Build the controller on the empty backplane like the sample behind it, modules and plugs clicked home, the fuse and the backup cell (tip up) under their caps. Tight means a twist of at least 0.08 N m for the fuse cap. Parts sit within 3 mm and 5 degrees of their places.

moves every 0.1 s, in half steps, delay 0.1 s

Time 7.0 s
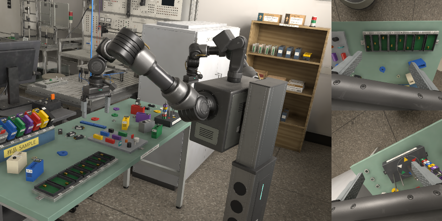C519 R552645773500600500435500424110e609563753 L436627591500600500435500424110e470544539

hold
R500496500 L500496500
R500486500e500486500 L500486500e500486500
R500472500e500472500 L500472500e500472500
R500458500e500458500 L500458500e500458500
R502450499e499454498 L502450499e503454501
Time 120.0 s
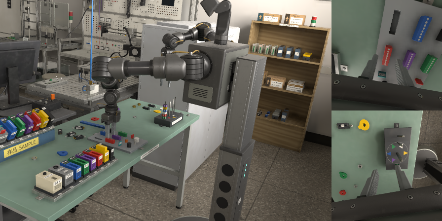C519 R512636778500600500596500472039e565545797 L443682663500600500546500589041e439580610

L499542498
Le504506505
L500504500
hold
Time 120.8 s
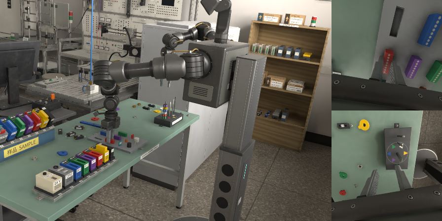C519 R512636779500600500596500472039e565544797 L443689662500600500546500589016e441585612

hold
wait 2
L500476500
L502450499
L500418500
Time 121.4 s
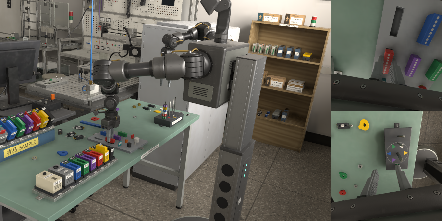C519 R512636779500600500596500472039e565544797 L443688662500600500546500589016e441584612

L500402496
L497396479
L497406453
L492430416
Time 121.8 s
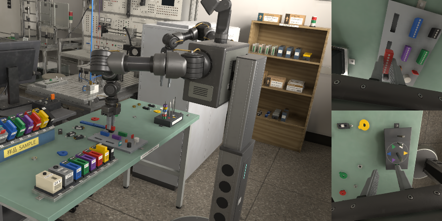C519 R512636779500600500596500472039e565544797 L443667660499600500546500589016e438573607

L489458387e503462387
L487480366
L488492363
L486498364
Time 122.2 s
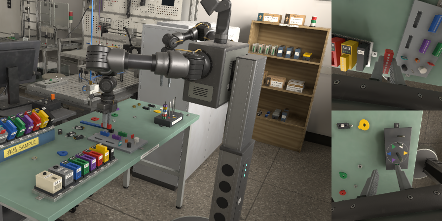C519 R512636778500600500596500472039e565544797 L440659637500600500546500589016e439565585

L487500366
L487502366
L488506370e554500384
L489516387e549504408
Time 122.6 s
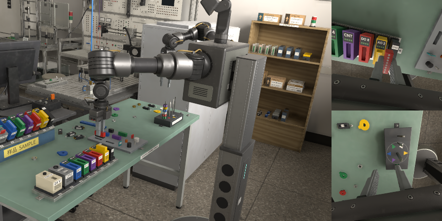C519 R512636779500600500596500472039e565544797 L438659613500600500546500589016e447565559

L492526412e537508436
L495542450
L497548484
L500536500
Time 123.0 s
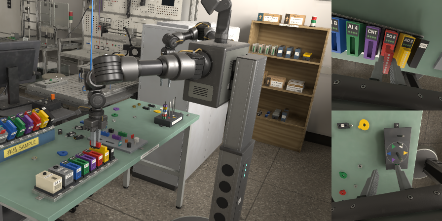C519 R512636778500600500596500472039e565544797 L436666595500600500546500589016e455567545

L499514503
hold
hold
hold
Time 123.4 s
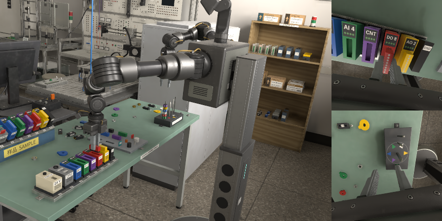C519 R512636779500600500596500472039e565544797 L436669595500600500546500589016e454569546

hold
hold
L501500502
L501498502
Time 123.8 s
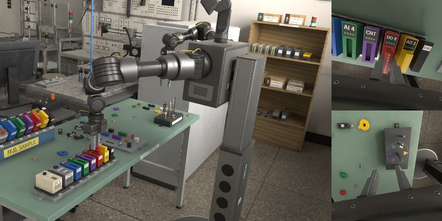C519 R512636779500600500596500472039e565544797 L436669595500600500546500589016e454569546

hold
hold
hold
L500510500
L502520499499500498500
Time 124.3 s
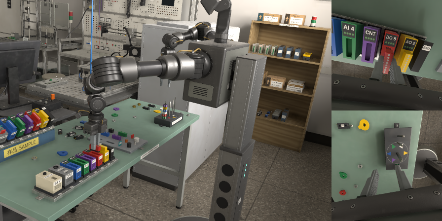C519 R512636779500600500596500472039e565544797 L436669595500600500546500589016e454569546

L502526499
L500524500
L500522500
L500526500
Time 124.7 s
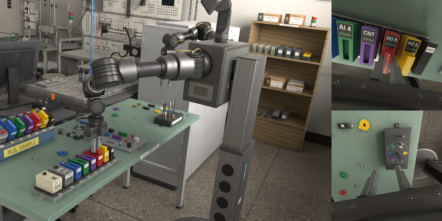C519 R512636779500600500596500472039e565544797 L436672595501600500546500589016e453570547

L500526500
hold
hold
L500508500
L500500500
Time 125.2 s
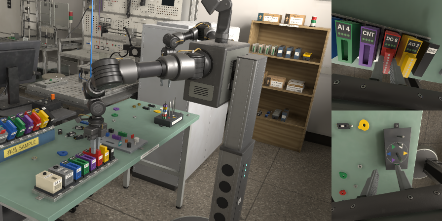C519 R512636779500600500596500472039e565544797 L436674595500600499546500589016e453571547

L500498500
hold
hold
hold
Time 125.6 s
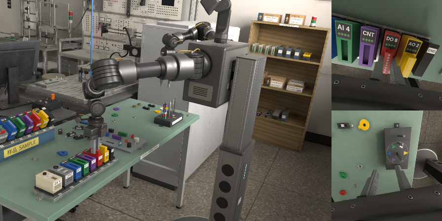C519 R512636778500600500596500472039e565544797 L436674595500600500546500589016e453571547

hold
L500498500500500500510
L501500502500500500509
hold
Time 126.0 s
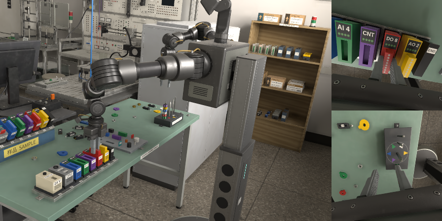C519 R512636778500600500596500472039e565544797 L436674595500600500546500589024e453571547

L501496502
L501478502
L502458510
L509456544
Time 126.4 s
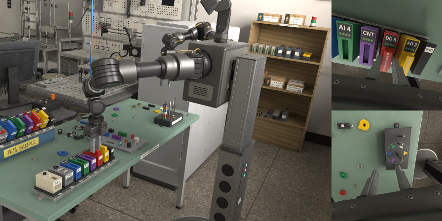C519 R512636779500600500596500472039e565544797 L436671596500600500546500589025e453570547

L515464588500500500516e462482563
L519478618e447488598
L521488631e446494616
L521498633e452502624
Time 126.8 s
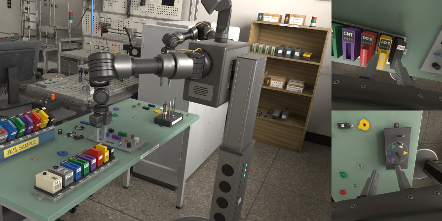C519 R512635778500600500596500472039e565544797 L439664610500600500546500589039e447567557

L521502633
L522504630
L523506632
L524512634
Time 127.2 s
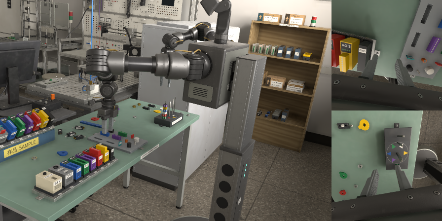C519 R512636778500600500596500472039e565544797 L444665640500600500546500589041e439568583

L522520630501500502500
L521532626e509524625
L519542616e518526619
L515548588e520534590
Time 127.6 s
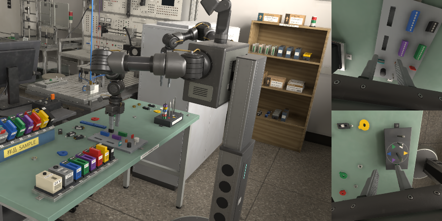C519 R512636779500600500596500472039e565544797 L448670666500600499546500589041e439573610

L511550554
L502532523
L501514506
hold
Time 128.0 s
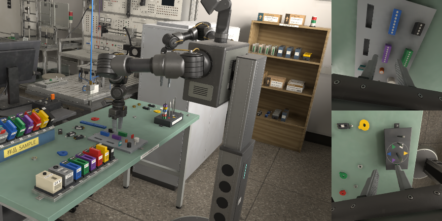C519 R512636779500600500596500472039e565544797 L450677676500600499546501589041e442579624

hold
hold
hold
hold
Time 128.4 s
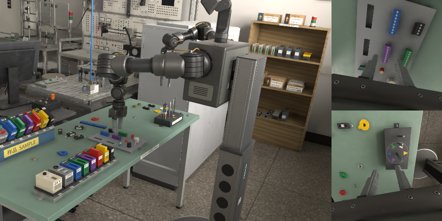C519 R512636779500600500596500472039e565544797 L450678676500600500546500589041e442579624

L498500496
hold
hold
hold
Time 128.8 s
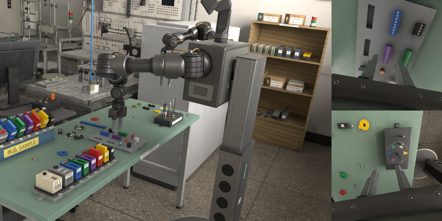C519 R512636779500600500596500472039e565544797 L450678676500600500546500589041e442579623

L500524500
L502548499500500500490
L502560499
L501550502
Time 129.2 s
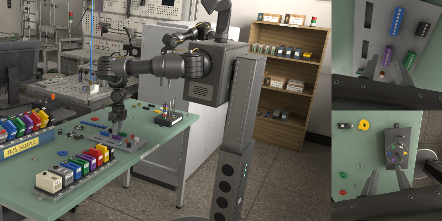C519 R512636779500600500596500472039e565544797 L450684676500600500546500589041e443582624

L500530500
hold
L500500500
L500500500500500500478
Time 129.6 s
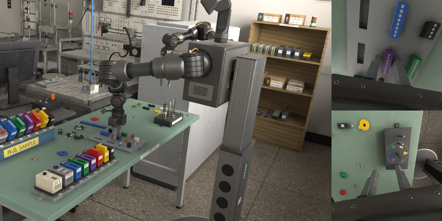C519 R512636779500600500596500472039e565544797 L450689676500600500546500589031e444587625

hold
hold
hold
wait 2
L500476500
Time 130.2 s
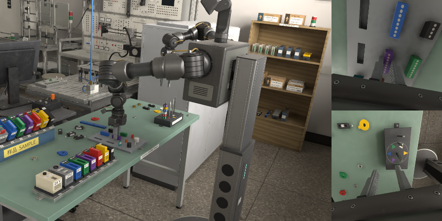C519 R512636779500600500596500472039e565544797 L450689676500600500546500589016e444587625

L500450500
L500420500
L500404496
L496396480e483424472
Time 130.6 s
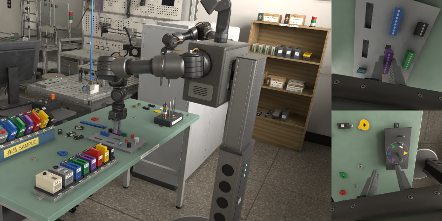C519 R512636779500600500596500472039e565544797 L450681676500600500546500589016e443582623

L492404458
L485430421
L478456392
L474480372
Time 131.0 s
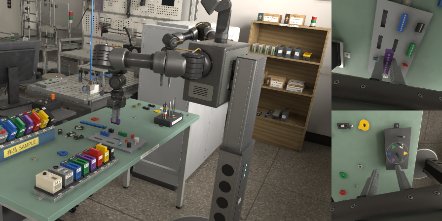C519 R512636779500600500596500472039e565544797 L448661665499600500546500589016e439568614

L472492368
L472498368
L474500367e518492367
L475500369e527488372
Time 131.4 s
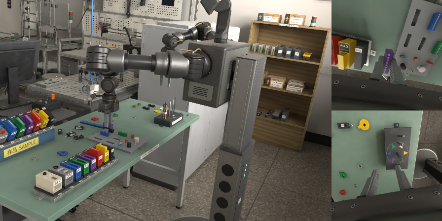C519 R512636778500600500596500472039e565544797 L442659642500600500546500589016e439566587

L474500367
L472500368
L473502365
L472502368500500500500
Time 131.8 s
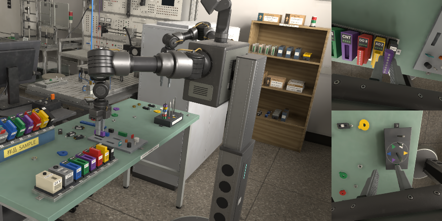C519 R512636779500600500596500472039e565544797 L436659612500600500546500589016e446565561

L475504373
L478514392
L483528418
L491542454
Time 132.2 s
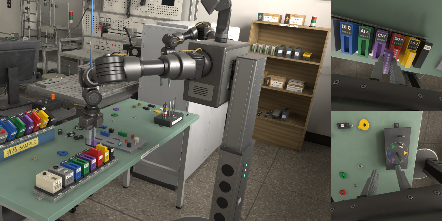C519 R512636778500600500596500472039e565544797 L432661588500600500546499589016e457566541

L495548483
L500534500
L499514503
hold
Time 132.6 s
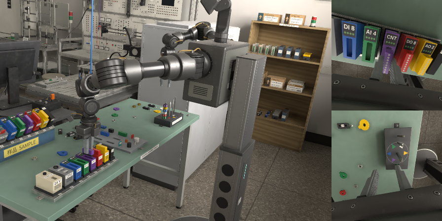C519 R512636779500600500596500472039e565544797 L431669584500600500546500589016e458569540

hold
L502500499
hold
L500502500
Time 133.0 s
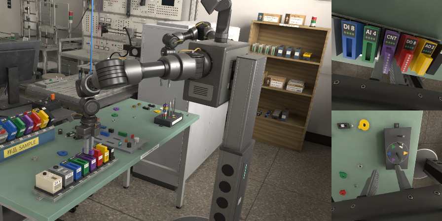C519 R512636778500600500596500472039e565544797 L431669584500600500546500589016e458569540

L500508500
L501518502499500498500
L500524500e489500514
L500524500e493504510
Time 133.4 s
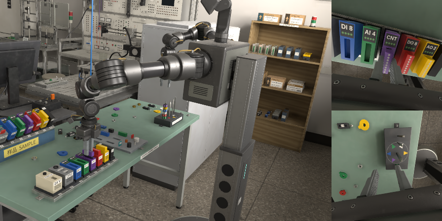C519 R512636778500600500596500472039e565544797 L431671584500600500546500589016e458570540

L500522500e494504507
L500528500e496510506
hold
hold
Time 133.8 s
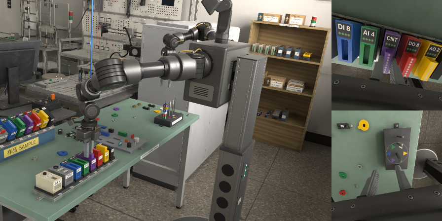C519 R512636779500600500596500472039e565544797 L431674584500600499546501589016e457570542

hold
hold
L500508500
L500500500
L500498500
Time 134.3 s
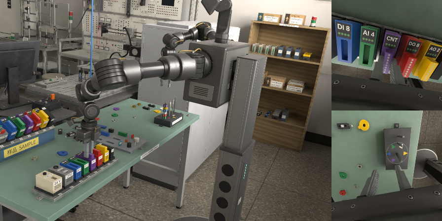C519 R512636779500600500596500472039e565544797 L431674584500600500546500589016e457570542

hold
hold
L500500500500500500510
L500500500500500500509
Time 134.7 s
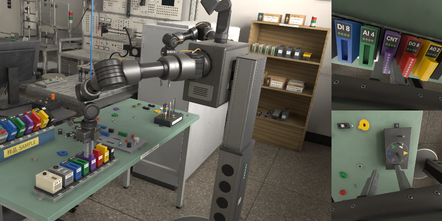C519 R512636779500600500596500472039e565544797 L431674584500600500546500589016e457570541

hold
L500496500
L501478502
L503458512
